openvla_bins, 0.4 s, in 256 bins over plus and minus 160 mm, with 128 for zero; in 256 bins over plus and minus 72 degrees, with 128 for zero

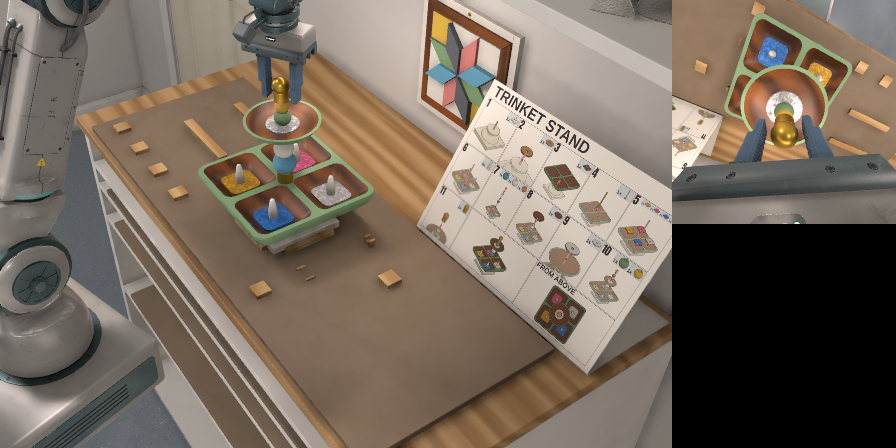R -89 -216 1345, 0 76 65, -90 -28 33, 42. Base. Camera 995, 0 -76 -65

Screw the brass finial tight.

128 128 128 128 60 70 98 128 128 128
